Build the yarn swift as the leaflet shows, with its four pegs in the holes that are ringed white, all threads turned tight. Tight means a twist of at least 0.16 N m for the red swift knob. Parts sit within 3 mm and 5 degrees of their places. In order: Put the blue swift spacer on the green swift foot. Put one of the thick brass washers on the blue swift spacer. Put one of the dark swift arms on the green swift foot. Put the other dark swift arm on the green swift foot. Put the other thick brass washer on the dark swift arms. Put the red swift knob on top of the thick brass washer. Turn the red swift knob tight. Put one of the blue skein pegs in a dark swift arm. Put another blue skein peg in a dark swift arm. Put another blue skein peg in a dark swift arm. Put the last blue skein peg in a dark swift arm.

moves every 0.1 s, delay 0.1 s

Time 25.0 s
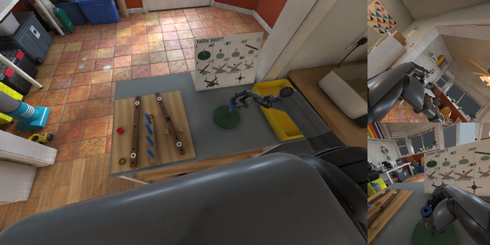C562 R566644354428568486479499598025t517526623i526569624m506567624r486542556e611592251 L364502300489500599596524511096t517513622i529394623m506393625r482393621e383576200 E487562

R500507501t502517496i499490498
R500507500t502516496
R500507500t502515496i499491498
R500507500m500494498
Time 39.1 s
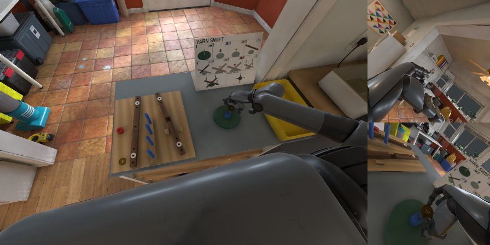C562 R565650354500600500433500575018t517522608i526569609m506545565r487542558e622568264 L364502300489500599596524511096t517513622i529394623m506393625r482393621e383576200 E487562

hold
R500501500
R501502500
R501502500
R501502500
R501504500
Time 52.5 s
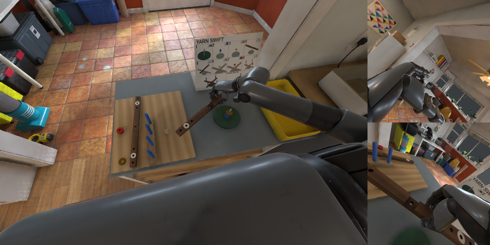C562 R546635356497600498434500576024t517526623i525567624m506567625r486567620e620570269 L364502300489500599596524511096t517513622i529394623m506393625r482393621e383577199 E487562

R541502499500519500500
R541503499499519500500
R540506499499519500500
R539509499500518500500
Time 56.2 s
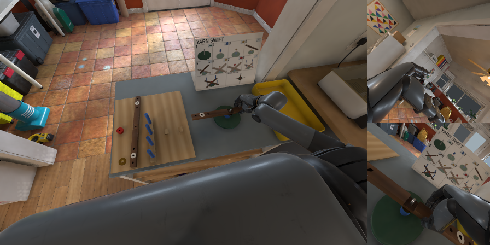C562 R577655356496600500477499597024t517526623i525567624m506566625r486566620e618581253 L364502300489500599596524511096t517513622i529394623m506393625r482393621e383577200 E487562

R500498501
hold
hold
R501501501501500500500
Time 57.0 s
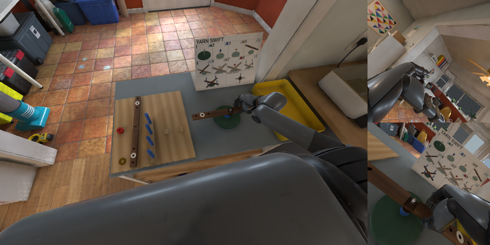C562 R577655357496600502476497597024t517526623i525567624m506566625r486567620e618581253 L364502300489500599596524511096t517513622i529394623m506393625r482393621e383576200 E487562

hold
hold
hold
R501497500
R501495500
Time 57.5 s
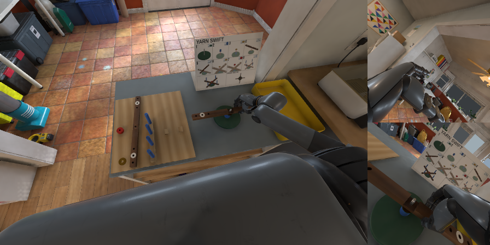C562 R577655356496600502476497597024t517526623i525567624m506566625r486567620e618581253 L364502300489500599596524511096t517513622i529394623m506393625r482393621e383577200 E487562

R501495501
R501497501
hold
hold
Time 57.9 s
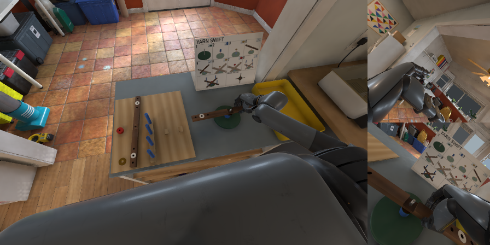C562 R577654356496600502476497597024t517526623i525567624m506566625r486566620e618580253 L364502300489500599596524511096t517513622i529394623m506393625r482393621e383576200 E487562

R502502501500502503500
R502505501500503504500
R502504500500502503500
hold
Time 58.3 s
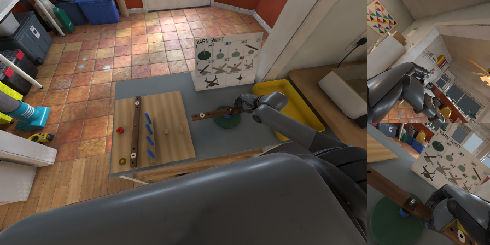C562 R577655356493600502478496598024t517526623i525566624m506566625r486567620e618581252 L364502300489500599596524511096t517513622i529394623m506393625r482393621e383576200 E487562

hold
R501497501
R501494501
R501495501
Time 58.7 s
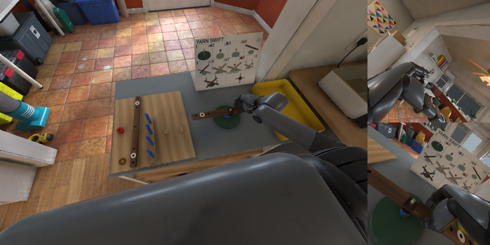C562 R577655356492600502478496598024t517526623i525566624m506566625r486567620e618581252 L364502300489500599596524511096t517513622i529394623m506393625r482393621e383577200 E487562

R501497501
hold
hold
R502501501500501503500
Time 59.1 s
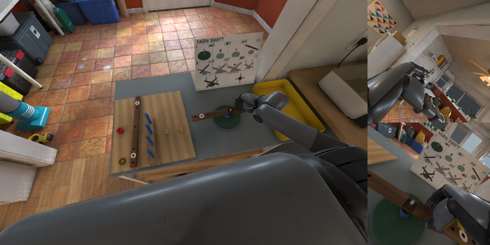C562 R577654356492600502478496598024t517526623i525566624m506566624r486567620e618580252 L364502300489500599596524511096t517513622i529394623m506393625r482393621e383576200 E487562

R502504502500502505500
R502504501
R501503501
Rt504528490
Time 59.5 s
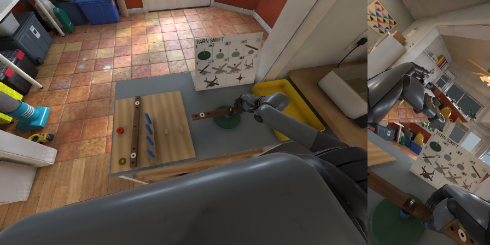C562 R577655357488599502479496598024t517525623i525566624m506566625r486567620e618581252 L364502300489500599596524511096t517513622i529394623m506393625r482393621e383577200 E487562

hold
hold
R501497501
R501494501500500500500
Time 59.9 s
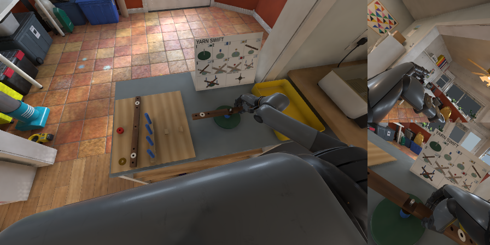C562 R577656357488599502480496598024t516525623i525566624m506566625r486567620e618581252 L364502300489500599596524511096t517513622i529394623m506393625r482393621e383577200 E487562

R501494501
hold
hold
hold
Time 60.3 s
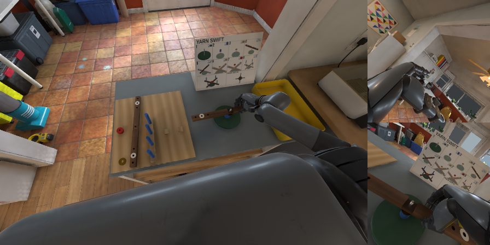C562 R577654356488599502479496598024t517525623i525566624m506566624r486567620e619579252 L364502300489500599596524511096t517513622i529394623m506393625r482393621e383577200 E487562

R502502501500501502500
R503504501500502504500
R502504501
hold
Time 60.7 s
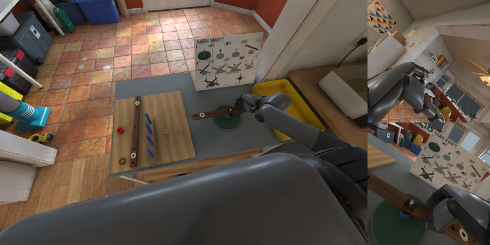C562 R577655356485599502480495598024t517525623i525566624m506566624r486567620e619580252 L364502300489500599596524511096t517513622i529394623m506393625r482393621e383576200 E487562

hold
hold
R501500500
R500500499
hold
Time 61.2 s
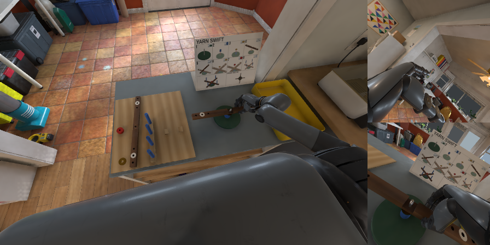C562 R577655356485599502480495598024t517525623i525566624m506566624r486567620e619580252 L364502300489500599596524511096t517513622i529394623m506393625r482393621e383577200 E487562

hold
Rt505528490m500489496r500498500
hold
R500500500t504522494i500491497m500492497
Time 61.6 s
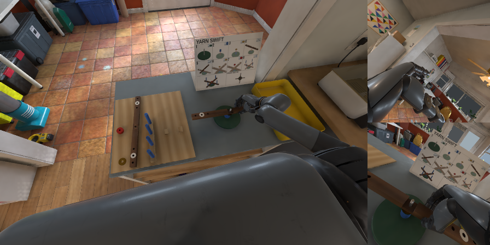C562 R577655356485599502481495598024t517525623i525566624m506566624r486567621e618580252 L364502300489500599596524511096t517513622i529394623m506393625r482393621e383577200 E487562

Rt501508498i500497499m500497499r500499500
Rt499499500i500501500m500501500r500501500
Rt499499500i500501500m500501500r500502500
Rt500499500i500502500m500502500r500503500
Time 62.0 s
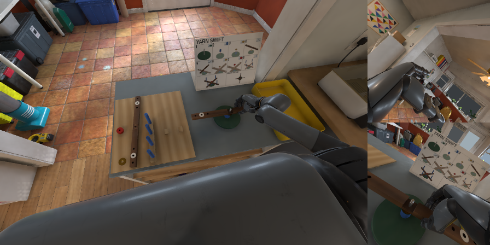C562 R577655356485599502481495598028t517523624i525568624m506567625r486568621e618580251 L364502300489500599596524511096t517513622i529394623m506393625r482393621e383576200 E487562

Rt500498500i500502500m500502500r500503500
Rt500495500i501506500m500506500r499506500
Rt500494500m500507500
Rt500497500m500505500
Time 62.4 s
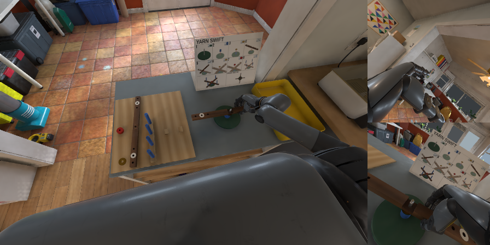C562 R577655356485599502481495598037t517519624i526573624m506573625r485573621e618580251 L364502300489500599596524511096t517513622i529394623m506393625r482393621e383576200 E487562

Ri500502500
Rr500501500
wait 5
R499501500
hold
R500500500
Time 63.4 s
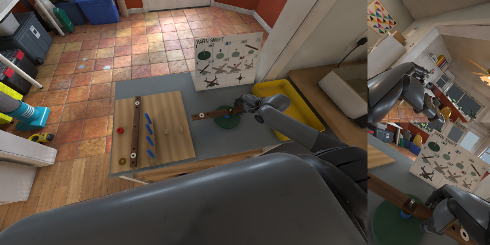C562 R577656356485599502481495598040t517518624i526574624m506575625r485575621e618580251 L364502300489500599596524511096t517513622i529394623m506393625r482393621e383577200 E487562

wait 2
R500495500t500498500i500503500m500503500r500503500
R500488500
R499479500
R497471499
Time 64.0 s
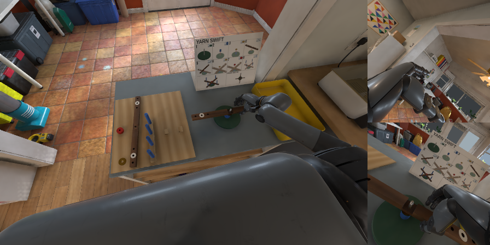C562 R577652356484599502481495598044t517517624i526577624m506577625r485577621e620577251 L364502300489500599596524511096t517513622i529394623m506393625r482393621e383577199 E487562

R489470498500498500500
R479472498500496500500
R466474498499492499500
R455475498499488499500
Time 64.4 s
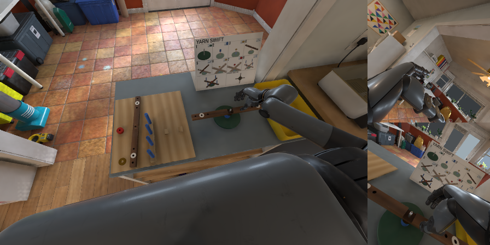C562 R572641356485599502478495597044t517516624i526577624m506578625r485578621e621573251 L364502300489499599596524511096t517513622i529394623m506393625r482393621e383577200 E487562

R448478498500486499500
R445482497500485499500
R444485496500485498500
R444487496500485498500
